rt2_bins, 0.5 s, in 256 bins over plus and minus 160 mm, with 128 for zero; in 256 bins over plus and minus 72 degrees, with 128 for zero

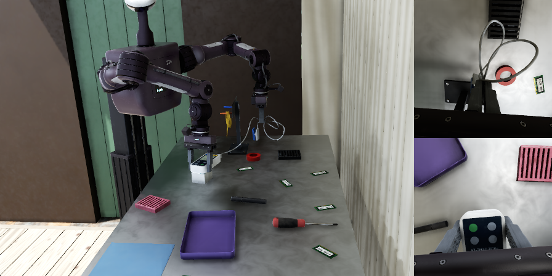R 408 -174 979, 3 -18 -98, -99 -10 -1, 65. L 386 356 1013, -2 -1 -100, 41 -91 0, 3. Base. Camera 1322 -1396 1585, -55 77 -31, 83 56 -7

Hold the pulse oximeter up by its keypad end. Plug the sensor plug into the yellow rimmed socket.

0 128 128 128 128 128 128 128 128 128 128 128 128 128 255 128 128 128
